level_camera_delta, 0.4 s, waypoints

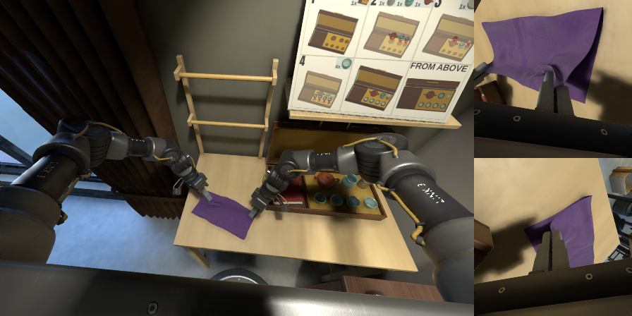R 63 720 275, -42 86 -31, -45 -49 -75, 2. L -125 721 348, 48 81 -32, -59 57 57, 2. Base. Head 5 52. Camera 758, 0 78 62, 100 0 0

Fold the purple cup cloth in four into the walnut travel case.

R503506505498500502502 L502504506495497502502 B500500500 E500500
